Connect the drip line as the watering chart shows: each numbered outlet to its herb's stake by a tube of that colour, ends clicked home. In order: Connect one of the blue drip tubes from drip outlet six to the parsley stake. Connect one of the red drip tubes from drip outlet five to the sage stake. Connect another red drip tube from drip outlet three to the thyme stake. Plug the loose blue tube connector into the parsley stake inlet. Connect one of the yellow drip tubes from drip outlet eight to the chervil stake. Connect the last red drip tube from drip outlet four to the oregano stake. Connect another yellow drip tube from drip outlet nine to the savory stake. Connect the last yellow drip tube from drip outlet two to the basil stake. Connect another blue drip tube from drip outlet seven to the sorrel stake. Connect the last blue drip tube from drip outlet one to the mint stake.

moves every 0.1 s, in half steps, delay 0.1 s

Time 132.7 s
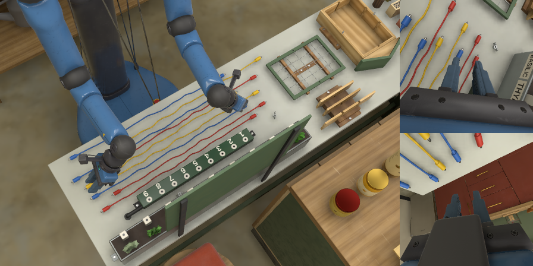C568 R432879349448579468535486407026e417844432 L560881431546582534576483438027e504842484

R526524518501484516500 L493516512527524492500
R523542514502484520500 L493534506526524490500
R517556510502482522500 L494550500526522490500
R512560505502482522500 L493558496523518491500
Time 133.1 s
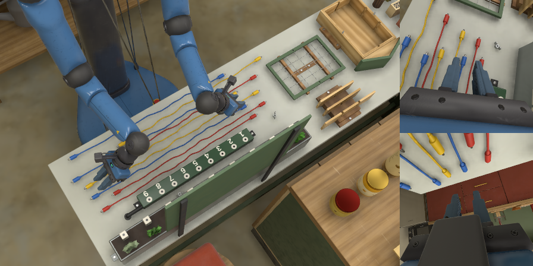C568 R437886352440571463548494412026e419844434 L558886433557571540563493422027e500843485

R509556504501486518500 L492554494517514495500
R507532502501492510500 L495532495510508497500
hold
L501500502
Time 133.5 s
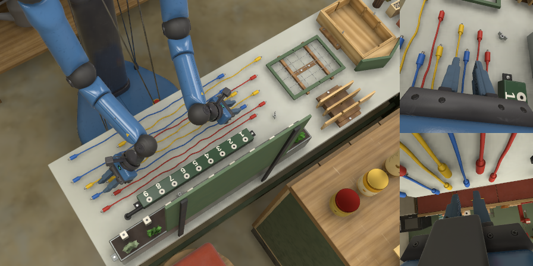C568 R439896353436564458556501417026e422843434 L557896432564564543556500417027e499842482

L501500502500500500500
R498500501
hold
hold
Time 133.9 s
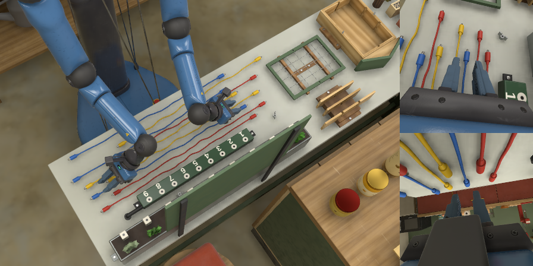C568 R439896353436564458556500417026e422844434 L557896432564564543556500417027e499842482

hold
hold
R502498499
hold
hold
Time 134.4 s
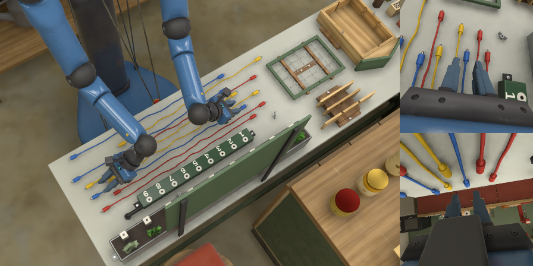C568 R439896353436565458556500417026e422843434 L557896432564564543556500417027e499842482

hold
R485506490 L513504509500500500495
R471512477 L528510517
R463520473498500501500 L536518523500502500500
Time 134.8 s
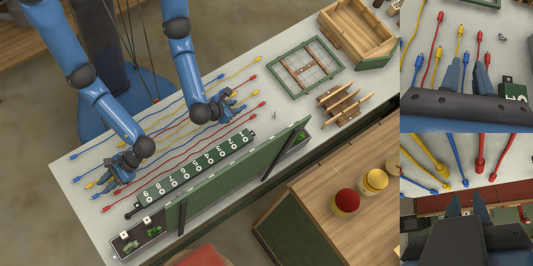C568 R437897351436565458556501417026e421843434 L559896433564564543556500417024e500842483

R466526474 L536526523
R479530483 L523530514
R491530492500498500500 L510530505
R498524499 L501524502
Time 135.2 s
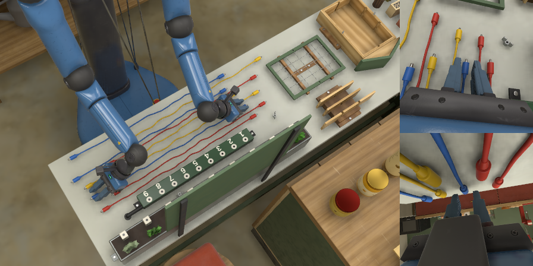C568 R431903346436564457556500417026e420843432 L565902437564564542555500416022e502842484

R498516501 L498514501
L498506501
hold
hold
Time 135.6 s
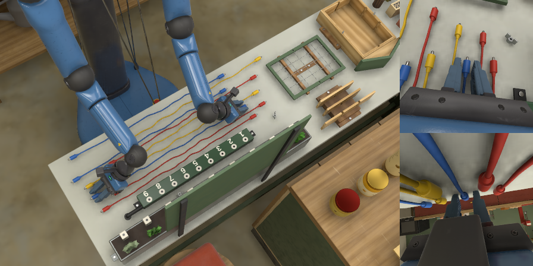C568 R431905346437564456556500417026e421843431 L565905437564564542555500416021e502842483

R501504502502500499474 L500502500500500500479
hold
hold
hold
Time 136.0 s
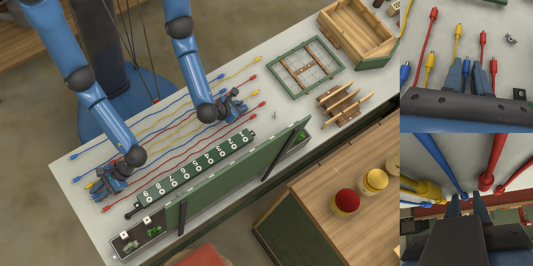C568 R431905346436564457556500417020e421843431 L565905437564564542555500416021e502842483

R498504501
hold
hold
hold
R498486501497498490500 L499482498490504501500
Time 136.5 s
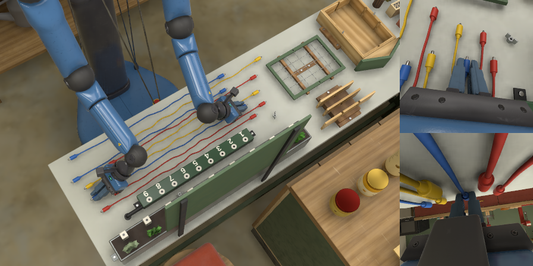C568 R431905346437564457556500417012e421843431 L565905437564564542555500416012e502842483

R499466502493494481500 L499464498479506500500
R500454508488492474500 L496454501473508499500
R501456512485490471500 L490456503468510499500
R504462513487490468500 L488460503466510499500
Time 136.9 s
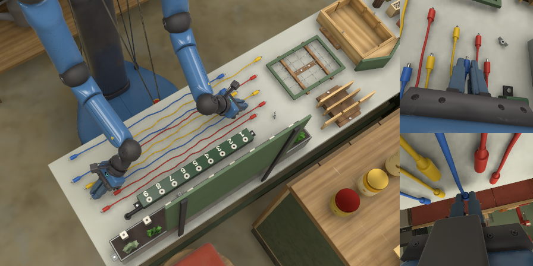C568 R431899347447569451559489420012e414846438 L565899436565569530551489415012e499845493

R506466513489490468500 L487466499465510502500
R507468510489492468500 L487470498466508504500
R508470512491492467500 L487470498466508504500
R508470514493492467500 L486468496466508506500
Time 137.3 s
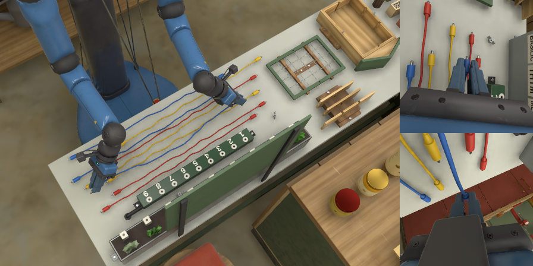C568 R432891350469575441559466426012e405848450 L562891437566575506546467417012e494848507

R511468518494494466500 L484468494467506507500
R518470520496494464500 L482468488467506509500
R527474521498494463500 L479468479467506509500
R535478521500496465500 L477468469468504511500
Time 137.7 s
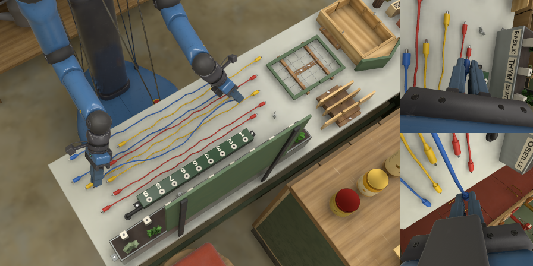C568 R435884353493577437551448431012e399849459 L558884435561577483544449426012e490849517

R544480523500498465500 L473470464469502515500
R549480526503498466500 L471470456468500518500
R551480527507500467500 L468468453470500519500
R554480528509502466500 L465466450471500521500
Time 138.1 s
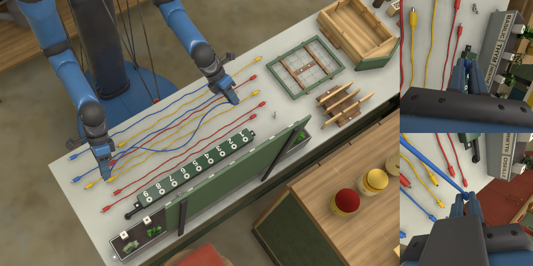C568 R444879359515576437537437432012e396848464 L552877427552576463549437440012e488849520

R556482530509502466500 L464464448473498522500
R559482531512504469500 L461462445474494524500
R559480531515506471500 L461462443476492526500
R561478532516510470500 L460460441479490527500
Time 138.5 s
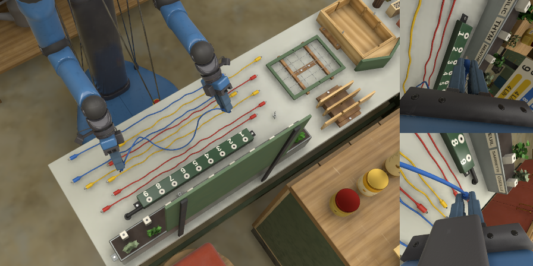C568 R457875365533575442518435426012e395848465 L544869415541575448561435455012e490849516

R562478534517512472500 L459460443481488528500
R564478534520512476500 L459460443485486529500
R563478532521514477500 L461462443487486529500
R564482527523516477500 L466466441489484528500
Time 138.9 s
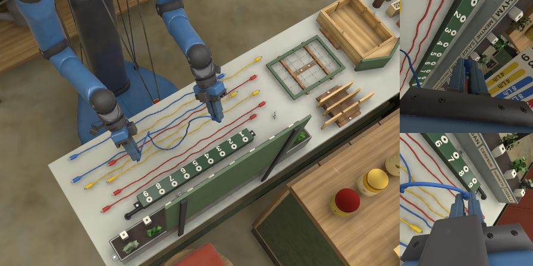C568 R471870373543574449498444417012e396848462 L535860402530574440578445471012e493848507

R565488523523518479500 L470470440489482528500
R565496515524518481500 L478474438491482527500
R562504505524518483500 L483480434494482529500
R562514493525520485500 L492488429494480529500
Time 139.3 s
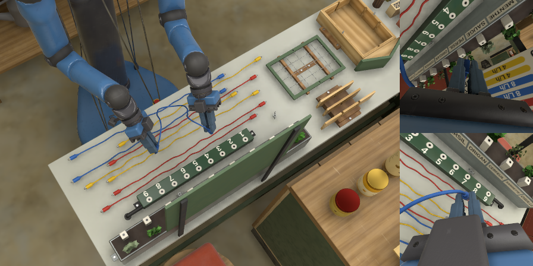C568 R485868378549575455478461411012e401849456 L528853389523575438591461486012e496846494

R563526482525520485500 L502496427496480528500
R562536468524520483500 L511504422496480528500
R557546461524520483500 L519510422495480526500
R550552463521518486500 L518522430494484523500
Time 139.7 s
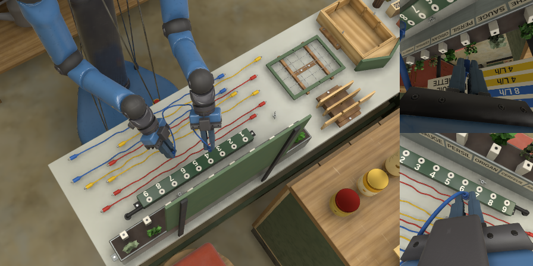C568 R500873374552577462461482410012e411848447 L528852372515577438598482502012e500840478

R539554470516514489500 L515536444495486520500
R526552480510510493500 L511548466496490514500
R512550490507506494500 L505552482496494507500
R505544496 L502550493
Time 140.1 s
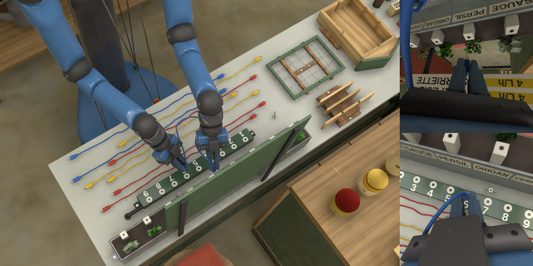C568 R509885367554577466450497414012e418846441 L532860359510577437599498514012e504835470

R503536497 L501542498499498502500
R501520498500500500500 L500524500
L500508500
hold
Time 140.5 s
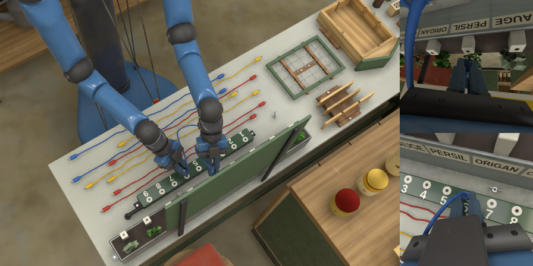C568 R510893366555577467449499414012e419845440 L532869358510577436599500516012e504835471

hold
hold
hold
hold
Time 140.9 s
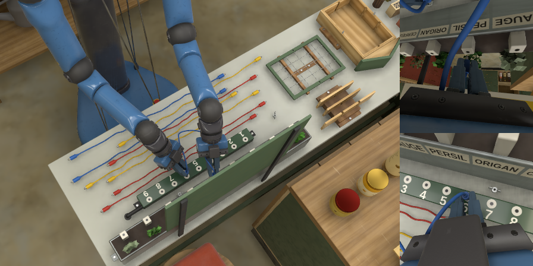C568 R510893366555577467449499414012e419845440 L532869358510577437599500516012e504835471

hold
hold
hold
hold
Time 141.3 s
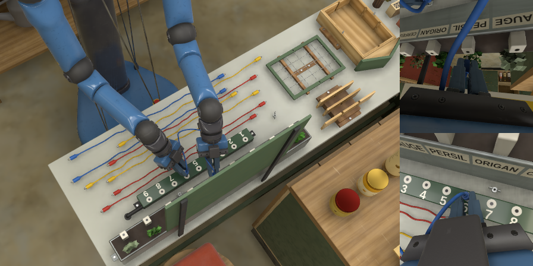C568 R510893366555577467449499414012e419845440 L532869358510577437599500516012e504835471

hold
hold
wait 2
R499504498 L500506500
R501510496 L500512500
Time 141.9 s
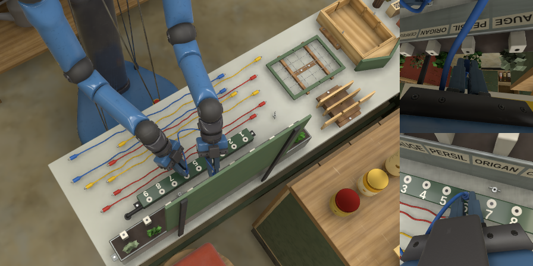C568 R510893366555577467449499414012e419845440 L532869358510577437599500515012e504835471

R501512498 L500514500
R500514500 L501514502
R500514500 L499516502
R498516501 L501520502
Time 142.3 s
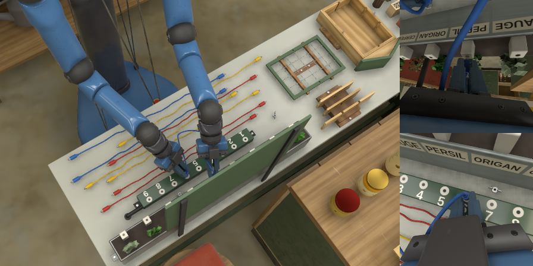C568 R510896366555576467449499414012e419845439 L532872358510577436599500515012e504836471

R498522501 L501524502
R500528500 L501528502
R500532500 L500534500
R500534500 L500536500
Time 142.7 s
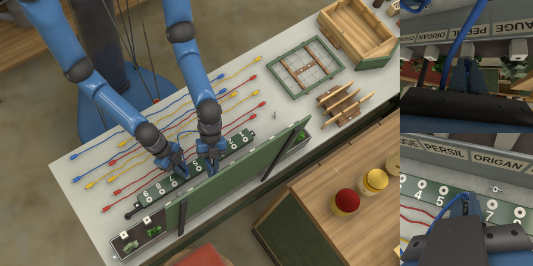C568 R510897366556575465449499414012e419845439 L532873358510575434599500516012e504836472

R498528501505500505500 L500530500
hold
hold
hold
R498516501 L500518500
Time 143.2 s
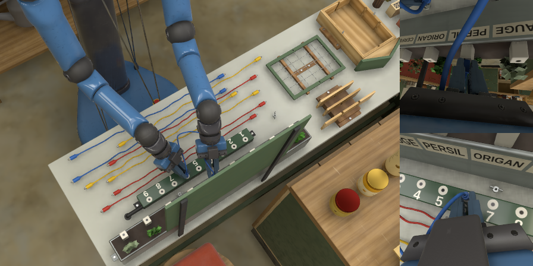C568 R510898366557575465448499414012e419845439 L532874358511574434599500516012e504836472

R498506501 L500508500
R498500501 L500502500
R498496501501500502514 L500496500504500501514
hold
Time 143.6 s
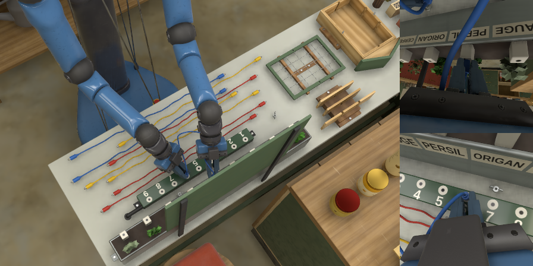C568 R510898366555576467449500414012e419845439 L532874358510576436599500515012e504836472

hold
hold
hold
hold
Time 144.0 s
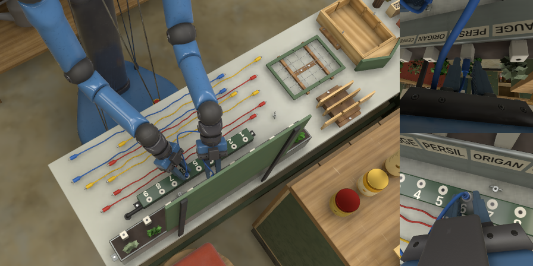C568 R510897366555576466449500414026e419845439 L532873357510577437599500516026e504836471

R498496501501500502500 L499498504499502498500
R484480509499498504500 L496482522501504498500
R464462521495494505500 L493464541505506495500
R446448530493490510500 L491456563509510487500
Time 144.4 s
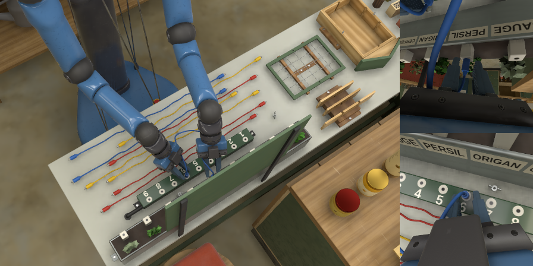C568 R509895366554577467449499414026e418846440 L532872359510577437599499514026e503837473

R437440533488484518500 L488458581512514482500
R436440531488480524500 L487466585515518481500
R439448528487480527500 L489478584521520477500
R441456519487480529500 L493488579523522477500
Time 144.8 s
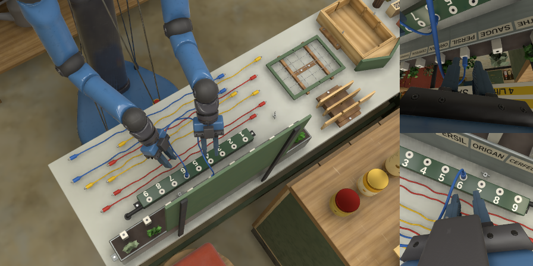C568 R495883373548581466460486409026e410848447 L529863376513581442599487503026e501841482

R441462513488478531500 L498492573523522479500
R445470503490478530500 L507496567523520479500
R448480494490480530500 L515502560526520480500
R450486485490480532500 L522508554526518480500
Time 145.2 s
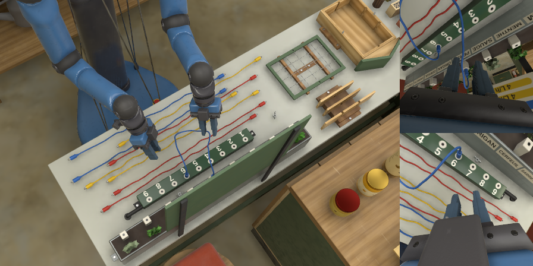C568 R483874376536587465480471406026e407848450 L529860392519587454594471484026e498844488

R450490479493480533500 L527510551526518480500
R453496474493482533500 L532514545526518482500
R454502470493484533500 L535516542527516484500
R453504468495484533500 L539518541529516483500
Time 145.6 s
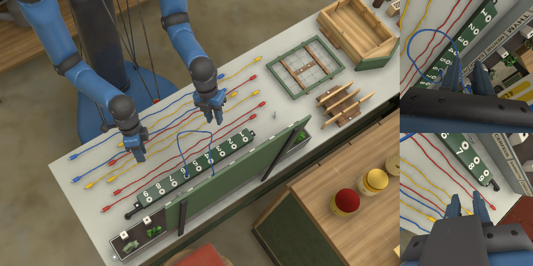C568 R472872372519591464502463407026e409848447 L535863403526591468586463464026e498845491

R457504465497484532500 L540518538529516483500
R458508464497486532500 L542520538530514483500
R460508463497488532500 L544522537530514483500
R461508465497488532500 L545522535530512483500
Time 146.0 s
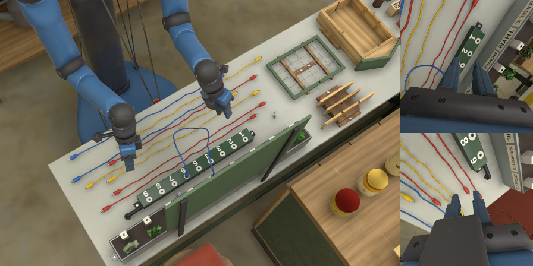C568 R462873364501593462523463410026e412847443 L544867412535593485576463446026e499845490

R462506467497490532500 L546520537531512485500
R462508467497490532500 L544520537533512484500
R461510465499490534500 L542522536533510484500
R462512463500492535500 L540524530532508487500
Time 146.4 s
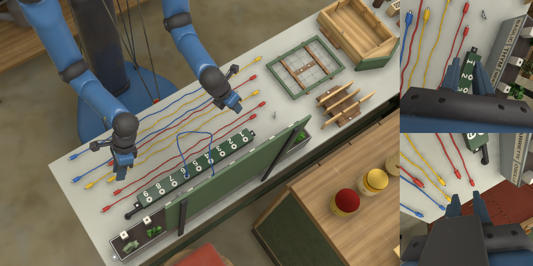C568 R453875356481589459539469413026e415846439 L554872420545589503565470431026e500844490

R467516464500492535500 L536526525532506487500
R476524465500494535500 L532534518532506487500
R485534469498494538500 L527542509532506487500
R501550473500494537500 L522554496534504486500
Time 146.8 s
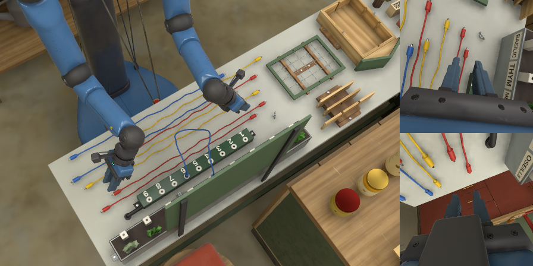C568 R446879348460582458551482416026e419844434 L562878426554581522559482421026e502843487

R512560476500498535500 L514564484534504486500
R519560480500498529500 L508562477528502488500
R519554486500498523500 L504552478523502491500
R511532495500500515500 L503530489513502496500
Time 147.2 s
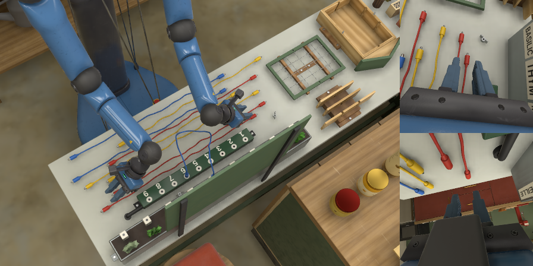C568 R447892342441568457556496417026e428839426 L566891423563568539556496417026e504838475

hold
L497500503
hold
hold
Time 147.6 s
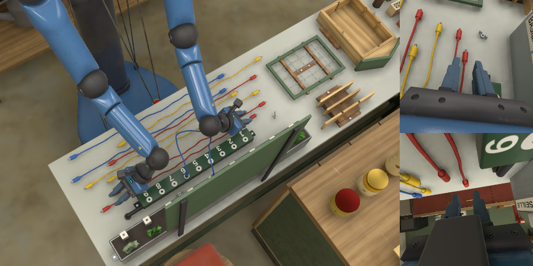C568 R449896342436564457556500417026e433836423 L567895422564564542555500416026e505835470

hold
L501500498
L501500498
hold
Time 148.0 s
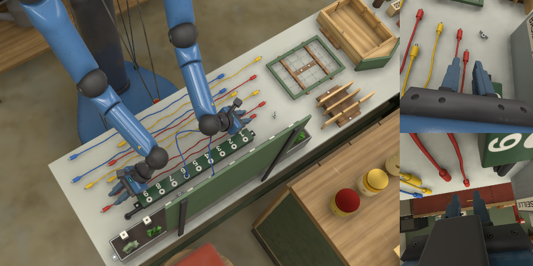C568 R449896342437564457556500417026e433836423 L566895422564564542555500416026e505835470

R500498500
hold
hold
R487506489 L513506509500498500500
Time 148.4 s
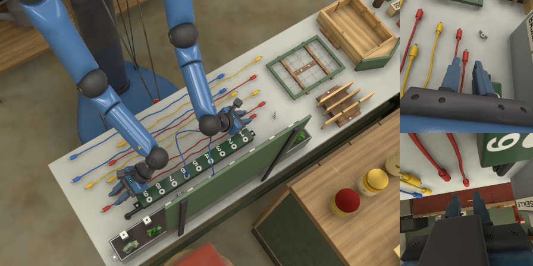C568 R449895342437564457556500417026e433836422 L567895422564564542555500416026e505835470

R473514479500498500500 L528512517
R466522474 L535520521
R466528476 L534528524
R479530483 L521530517
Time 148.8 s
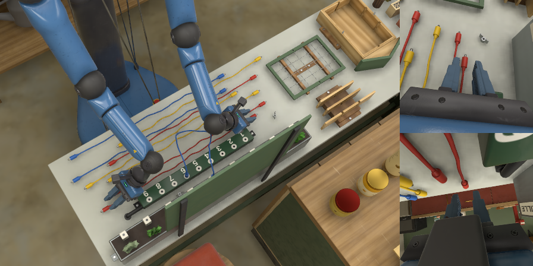C568 R444899338437564457557500418026e431836421 L572898425564564543556500417026e508834470

R492530494 L508530506
R498522499 L502524501
R500514500 L500514500
L500506500
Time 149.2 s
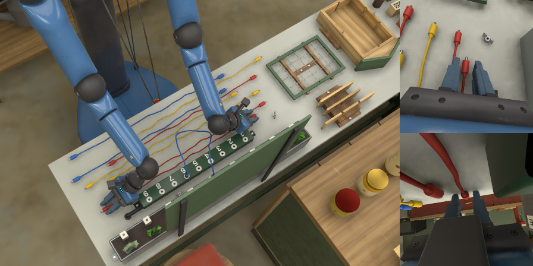C568 R441905335437564456557500418026e432834418 L575905427564564543556500417026e510833469

hold
hold
R501504502502500499475 L500502500500500500474
hold
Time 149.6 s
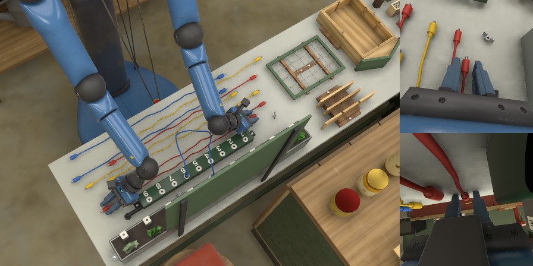C568 R441905335437564456557500418026e432834417 L575905427564564543556500417026e510832468

hold
hold
hold
hold
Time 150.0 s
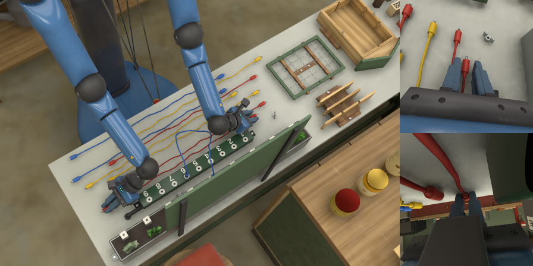C568 R441905335437564456557500418013e432834417 L575905427564564543556500417017e510833468

hold
hold
hold
hold
R497486503498498492500 L499484502492502500500
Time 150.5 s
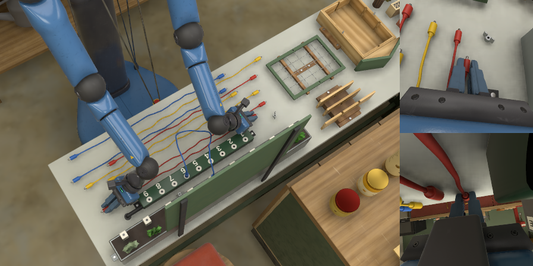C568 R441905335437564456557500418013e432834417 L575905427564564543556500417012e510833468

R494468508493494483500 L496466507483506499500
R481464528491494482500 L481466528479506498500
R464474554491494482500 L465474554479506498500
R451484570490494480500 L455482569479508500500
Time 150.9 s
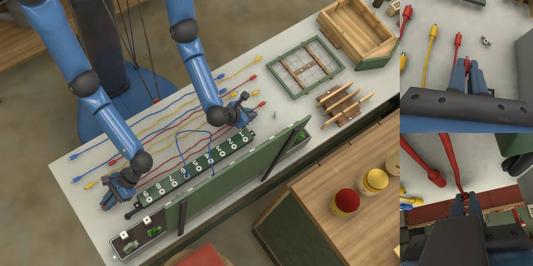C568 R439900338445568452559491420013e423841428 L573900429565568534553491416012e505841481

R446488580490494480500 L449488577479506500500
R443492585492494479500 L446492580479506500500
R443494585493494481500 L444494581479506500500
R448490581492494479500 L445490576478506502500
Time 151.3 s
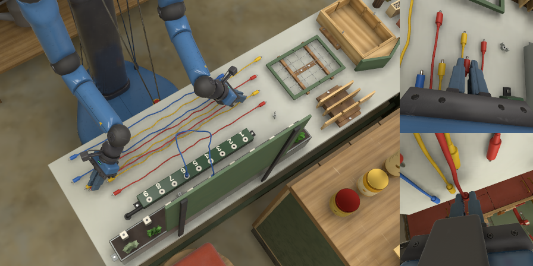C568 R428898355459573445560476424013e404849451 L562897445567572518548477416012e493848508

R461478574492494473500 L450480564474506503500
R479466558493494469500 L458468543468506505500
R504456534493494469500 L473456514466508506500
R524454518494494466500 L484450488467508507500
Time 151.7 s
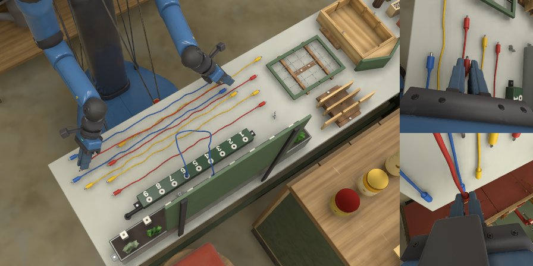C568 R420893371477576439558460429013e389846474 L551893459565576499545460420012e483847533

R536458510496494466500 L490454472467506509500
R546466510499494467500 L493458462466504512500
R553472512501496466500 L493460454465504514500
R560474512501498466500 L494462450467502516500
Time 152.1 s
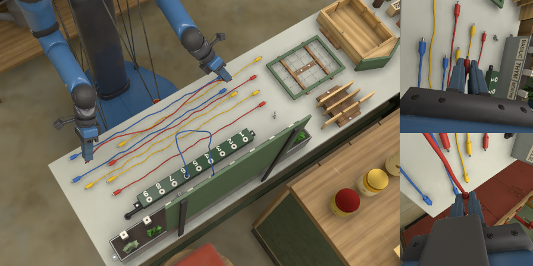C568 R427883375500577436548444432012e386844480 L548882454559577476545444431012e479845540

R568478512503498466500 L495464447470500517500
R575480514507500465500 L495468445472500518500
R581480514508502464500 L496468443474500518500
R585480515510502464500 L496466441474496520500
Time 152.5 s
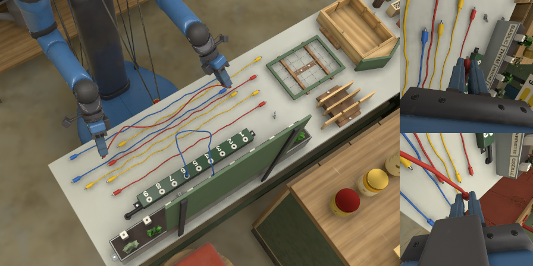C568 R442878378520576438532435431012e385844479 L547874442549576457553435445012e479846535

R588478516515504465500 L495466439477494523500
R590476518518508468500 L493466440480494524500
R593476519518512470500 L494464437480492524500
R595476519519512472500 L494462435482488524500
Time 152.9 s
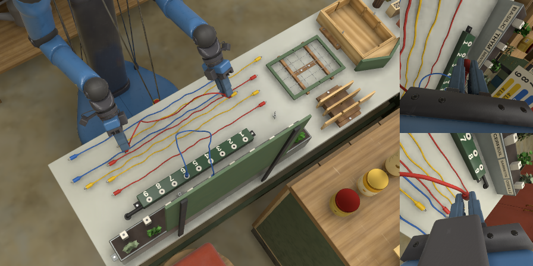C568 R461873382537574444512437424012e386846472 L545867429538575446566437459012e484848526

R592478517522514475500 L494462435485488527500
R588478516523516477500 L493464433485486529500
R583482514521516479500 L495464431487482529500
R579490507522516481500 L496466428489482528500
